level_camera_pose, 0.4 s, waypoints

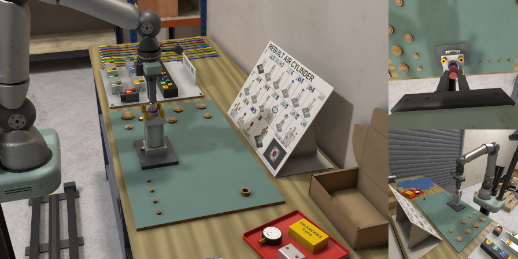R -134 588 1258, 0 100 0, 27 0 -96, 20. Base. Camera 1667, 0 49 87, 100 1 0
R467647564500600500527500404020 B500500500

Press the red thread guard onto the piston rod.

R466649564500600500527500404000
